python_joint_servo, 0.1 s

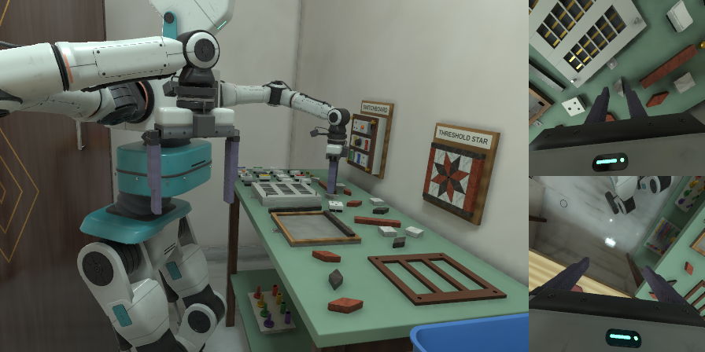R joints 123 83 -103 133 -73 102 -90, 300 -331 181, 0 0 -100, 63 78 0, 128. L joints 98 64 -109 92 93 -78 26, 473 392 40, 0 0 -100, 2 100 0, 36. Torso joints 341. Base. Camera 593 -890 392, -27 93 -25, 95 30 6
right.servo_j([2.148, 1.443, -1.797, 2.316, -1.281, 1.776, -1.569])
right.gripper.move(0.128)
left.servo_j([1.715, 1.114, -1.909, 1.612, 1.627, -1.356, 0.462])
left.gripper.move(0.036)
torso.move(0.341)
base.move(0.000, 0.000, 0.000)

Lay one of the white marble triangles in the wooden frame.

left.servo_j([1.689, 1.106, -1.912, 1.604, 1.616, -1.329, 0.463])
